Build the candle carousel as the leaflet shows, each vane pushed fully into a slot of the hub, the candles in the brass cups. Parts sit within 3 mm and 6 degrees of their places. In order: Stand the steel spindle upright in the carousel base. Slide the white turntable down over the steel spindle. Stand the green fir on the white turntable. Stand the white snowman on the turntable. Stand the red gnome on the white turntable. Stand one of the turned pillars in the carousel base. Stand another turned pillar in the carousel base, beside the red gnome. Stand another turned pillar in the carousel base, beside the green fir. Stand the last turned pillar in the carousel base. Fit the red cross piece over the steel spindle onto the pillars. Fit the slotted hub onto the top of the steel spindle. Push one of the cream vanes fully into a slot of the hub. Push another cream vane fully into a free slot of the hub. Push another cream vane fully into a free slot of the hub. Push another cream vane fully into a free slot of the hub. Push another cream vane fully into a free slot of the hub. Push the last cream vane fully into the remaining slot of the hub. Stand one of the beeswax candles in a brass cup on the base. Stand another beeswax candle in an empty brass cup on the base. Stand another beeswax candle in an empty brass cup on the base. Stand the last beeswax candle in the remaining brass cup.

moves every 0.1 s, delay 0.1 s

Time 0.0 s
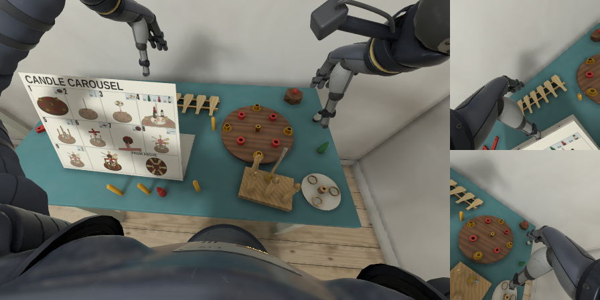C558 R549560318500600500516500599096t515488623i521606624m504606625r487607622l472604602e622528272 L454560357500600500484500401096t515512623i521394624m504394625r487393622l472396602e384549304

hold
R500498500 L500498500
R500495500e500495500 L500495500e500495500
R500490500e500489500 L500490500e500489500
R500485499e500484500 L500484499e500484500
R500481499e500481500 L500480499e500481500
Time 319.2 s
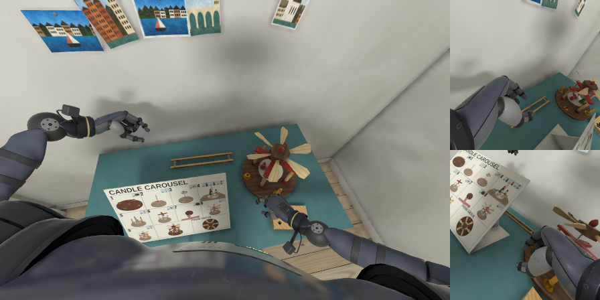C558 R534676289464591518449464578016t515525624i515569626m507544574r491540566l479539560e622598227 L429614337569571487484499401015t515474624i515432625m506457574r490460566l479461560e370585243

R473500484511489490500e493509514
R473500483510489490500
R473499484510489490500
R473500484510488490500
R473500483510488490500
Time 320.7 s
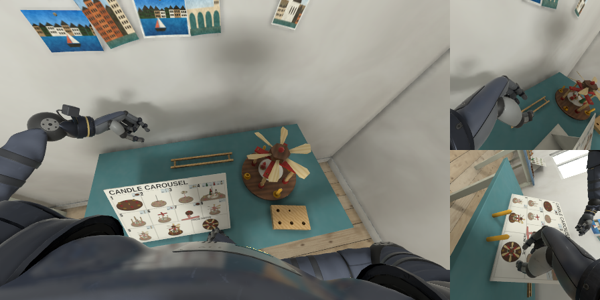C558 R491677263492580560402484508016t515525624i515569626m507544574r491540566l479539560e596620245 L429614337569571487484499401015t515474624i515432625m506457574r490460566l479461560e370585243

R485512475508490491500
R489512478507492493500
R493509484505495495500
R497506489503497497500
R499503495
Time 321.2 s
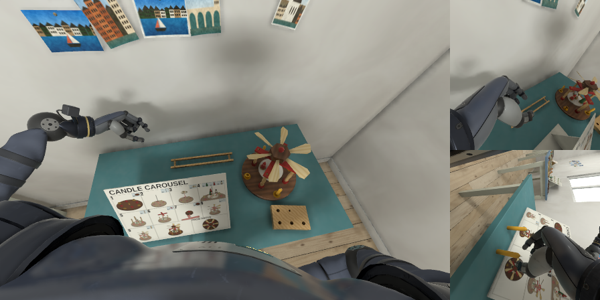C558 R484682252493571570400499491016t515525624i515569626m507544574r491540566l479539560e585625243 L429614337569571487484499401015t515474624i515432625m506457574r490460566l479461560e370585243

hold
R500500500
hold
R500501500
R500504503
R500507507
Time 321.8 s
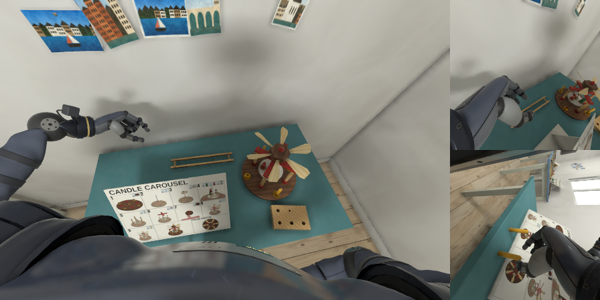C558 R483683251493571571401500490016t515525624i515569626m507544574r491540566l479539560e585625242 L429614337569571487484499401015t515474624i515432625m506457574r490460566l479461560e370585243

R499510511
R498513513
R499512512
R500508509499499500500
R500504504
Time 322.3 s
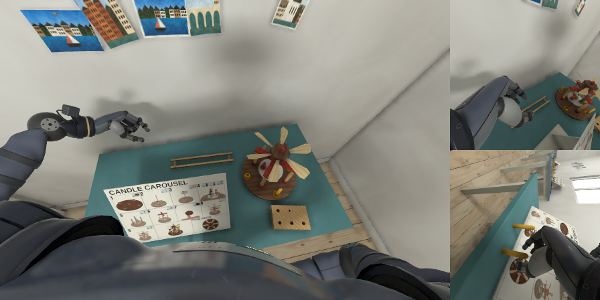C558 R483689257493571570401500490016t515525624i515569626m507544574r491540566l479539560e583626244 L429614337569571487484499401015t515474624i515432625m506457574r490460566l479461560e370585243

R500501501500500500500
hold
R500500500t500504500i500494499
Rt500505500i500493499
Rt500505500i500494500
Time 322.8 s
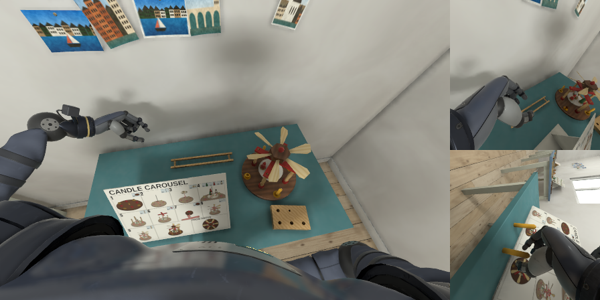C558 R483690258493571570401500489013t515527624i515565625m507544574r491540566l479539560e583625245 L429614337569571487484499401015t515474624i515432625m506457574r490460566l479461560e370585243

Rt500504500i500496500
Rt500504500i500495500
Rt500504500i501495500
Rt500505500i501495500
Rt500503499i500497499
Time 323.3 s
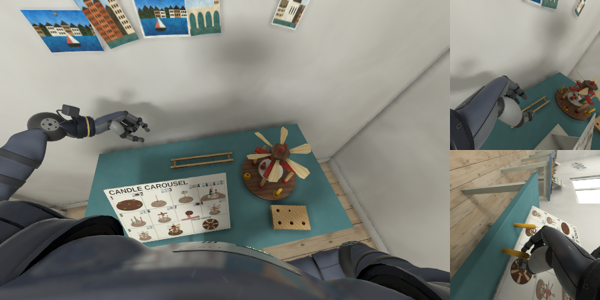C558 R483690257493571570401500489004t515532625i516559626m507544574r491540566l479539560e583626245 L429614337569571487484499401015t515474624i515432625m506457574r490460566l479461560e370585243

Rt500504498i500496498m500500498r499500498l500500498
Rm500500497r500500497
Rt501506499i501494499m500500497r500500497l500500497
R500497500m500500497r500501498
R500494500
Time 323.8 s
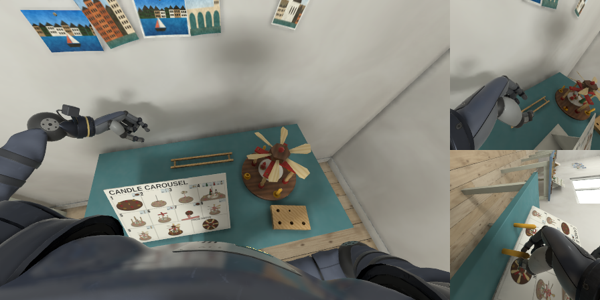C558 R483689257493571570401500489003t515533624i516558626m507544571r490540563l479539557e583625245 L429614337569571487484499401015t515474624i515432625m506457574r490460566l479461560e370585243

R500490500i501494498m500500498r500501498l500501498
R500487500
R500488500
R500492500
R500496500
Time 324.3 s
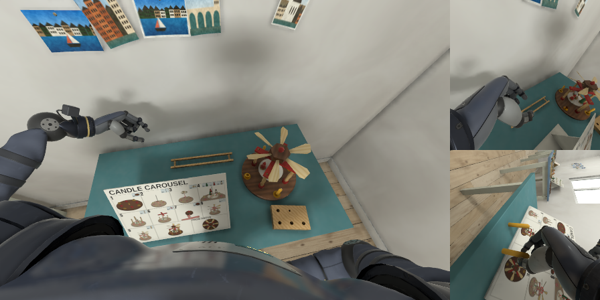C558 R483684257493571570401500489003t515533625i516558626m507544569r490541561l478540555e584625246 L429614337569571487484499401015t515474624i515432625m506457574r490460566l479461560e370585243

hold
hold
R505498502500501500500
R511497504500503500500
R521494507500506500500
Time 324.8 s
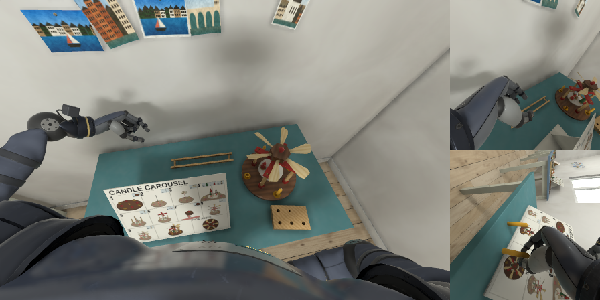C558 R484683258493571570400500490003t515533625i516558626m507544569r490541560l478540555e585624246 L429614337569571487484499401015t515474624i515432625m506457574r490460566l479461560e370585243

R531492510500508500500
R539489515500510500500
R544488519500511500500
R544488526501512500500
R541489532501512500500
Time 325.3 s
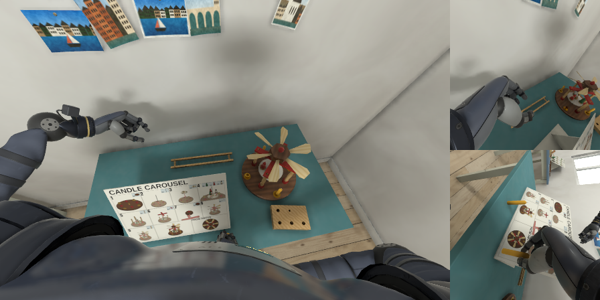C558 R504678266506571570400500508003t515533625i516558626m507544569r490541560l478540555e599618244 L429614337569571487484499401015t515474624i515432625m506457574r490460566l479461560e370585243

R535491539500511500500
R529492544500510500500
R524493548501509500500
R520495550501509500500
R516496552500510500500
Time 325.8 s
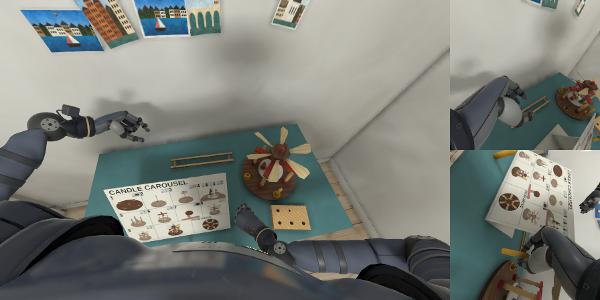C558 R521673289519571568404500527003t515533625i516558626m507544569r490541560l478540555e610608247 L429614337569571487484499401015t515474624i515432625m506457574r490460566l479461560e370585243

R512497552500511500500
R508498553500511500500
R504500554500511500500
R500501552500512500500
R497503548500511500500
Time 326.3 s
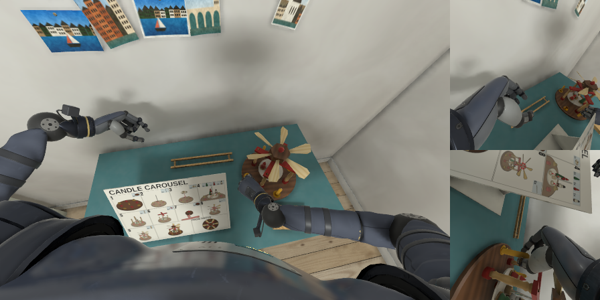C558 R527672318532571563411500546003t515533625i516558626m507544569r490541560l478540555e607607259 L429614337569571487484499401015t515474624i515432625m506457574r490460566l479461560e370585243

R497507537500508500500
R499511525501505500500
R501512513500503500500
R502511505500501500500
R501507501
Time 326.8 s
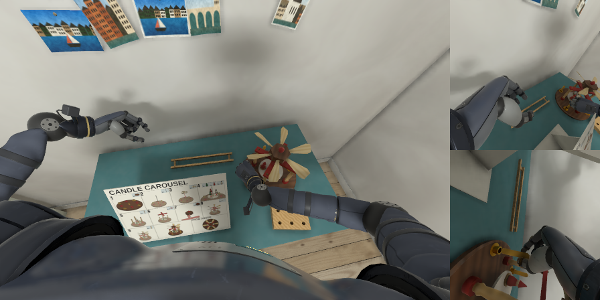C558 R527677333540571558417500557003t515533625i516558626m507544569r490541560l478540555e597610267 L429614337569571487484499401015t515474624i515432625m506457574r490460566l479461560e370585243

hold
hold
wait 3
R501500501
R500502501
R500503500
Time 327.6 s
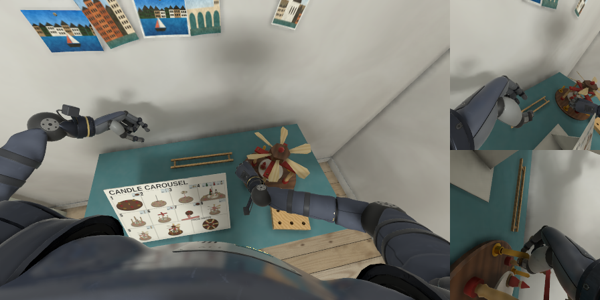C558 R527679334539571559417500556003t515533625i516558626m507544569r490541560l478540555e597610267 L429614337569571487484499401015t515474624i515432625m506457574r490460566l479461560e370585243

R500504499
hold
R500501500
hold
hold
R500503500
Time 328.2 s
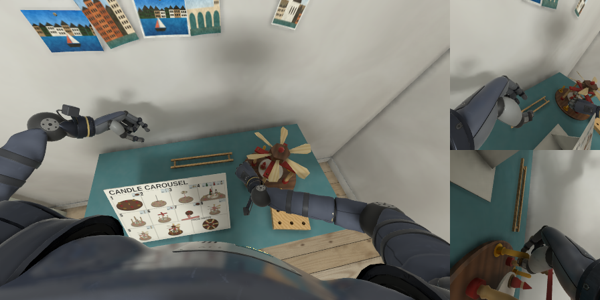C558 R527680334539571559417499556003t515533625i516558626m507544569r490541560l478540555e596611266 L429614337569571487484499401015t515474624i515432625m506457574r490460566l479461560e370585243

R501507500501500499500t502507499i500495499
R501508500
R500507499501500500500
R500504499501500500500
hold
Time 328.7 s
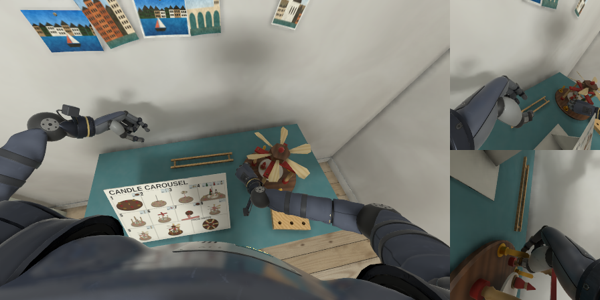C558 R527683334540570559417500556003t516534625i516559626m507544569r490541560l478540555e595612266 L429614337569571487484499401015t515474624i515432625m506457574r490460566l479461560e370585243

R500501500
hold
Rt501504499i501495499
Rt500501500i500498500
Rt500499500i500501500
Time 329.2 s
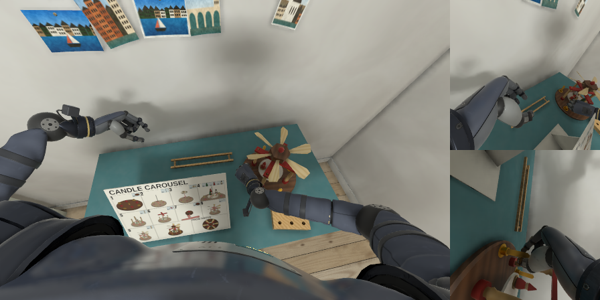C558 R527683333540569560417499556003t515534625i516559627m507544569r490541560l478540555e595612265 L429614337569571487484499401015t515474624i515432625m506457574r490460566l479461560e370585243

Rt501498500i500502500
Rt501497500i500503500
Rt500496500i499505500
Rt499492499i499509499m500500502r500500502l500500502
Rt499494499m500499503l500499503
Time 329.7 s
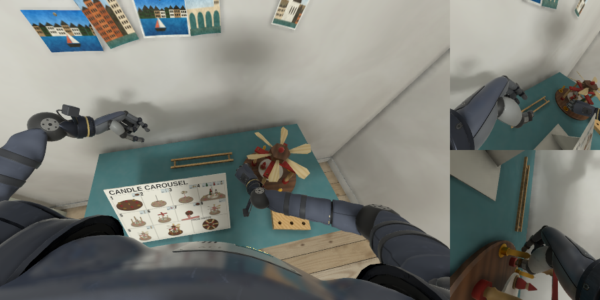C558 R527684333540569560417499556009t516529625i515563627m507544569r490541561l478540555e594612265 L429614337569571487484499401015t515474624i515432625m506457574r490460566l479461560e370585243

Rt500497499i500504499m500499504
Rm500500502r500500502l501499502
Rm499500502
Rr499500502l500500502
Rl500500501
Rr500499502
hold
R500499500 L500501500
R498496497 L500504500
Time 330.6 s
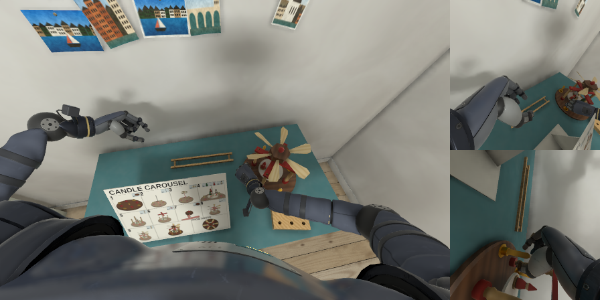C558 R527683333540569560417499556016t515525624i515569625m506543574r490540566l479539559e594612265 L429614337569571487484499401015t515474624i515432625m506457574r490460566l479461560e370585243

R496493493 L500508500
R493487487 L500516500
R491483482499501501500 L500525499
R495485477497502505500 L500533499
R500490474495503508500 L499537500
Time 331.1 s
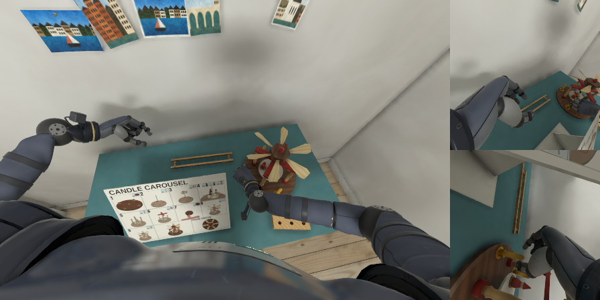C558 R524678328540570559418499557016t515525624i515569625m506543574r490540566l479539559e596612264 L429621337569571487483499401015t515474624i515432625m506457574r490460566l479461560e371588242

R505494470493504511500 L500534500
R507496467492505513500 L501528500
R509497464492505514500 L500519500
R508497463491505515500 L500512500
R508497464491505515500
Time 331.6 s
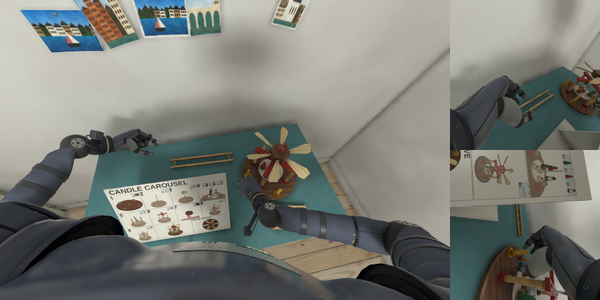C558 R526675311527584547423490563016t515525624i515569625m506543574r490540566l479539559e605610254 L429637337569571487483499401015t515474624i515432625m506457574r490460566l479461560e376596242

R507497465491505515500
R506498466491505515500 L500500499
R504498467491505515500
R501499470491505515500
R499500472491506514500
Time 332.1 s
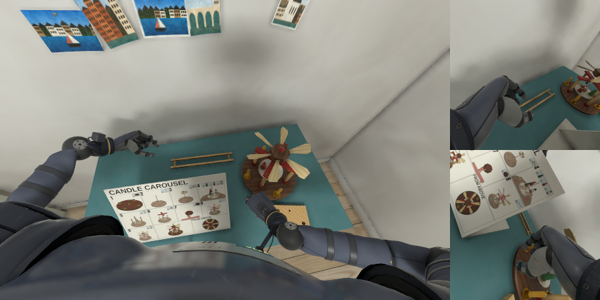C558 R528674291505595530434481573016t515525624i515569625m506543574r490540566l479539559e616605240 L429639337569571487484499401015t515474624i515432625m506457574r490460566l479461560e376596242

R497500474491506514500
R494501476491505515500
R492502478491505515500
R490503479491505515500
R488503482491505515500
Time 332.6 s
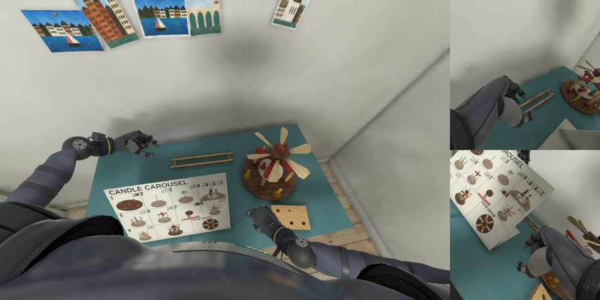C558 R524674276480597514448478583016t515525624i515569625m506543574r490540566l479539559e619602230 L429639337569571487484499401015t515474624i515432625m506457574r490460566l479461560e376596242

R485504483491505515500
R481504485491505515500
R479505485491505515500
R476506486491505515500
R474507486491505515500e480516477
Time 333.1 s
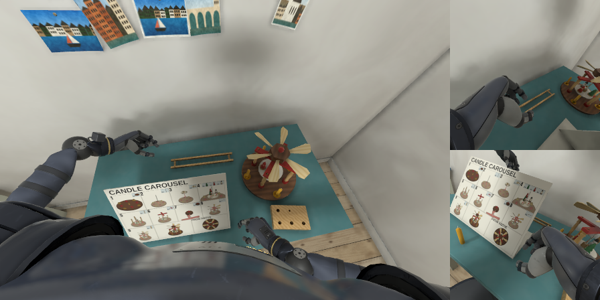C558 R514676266453589501463480591016t515525624i515569625m506543574r490540566l479539559e616605222 L429639337569571487484499401015t515474624i515432625m506457574r490460566l479461560e376596242

R471508487491506515500e475518474
R468508487491506514500e470519472 L500500500
R464509488491505514500
R462510489491505515500
R459511490492505515500
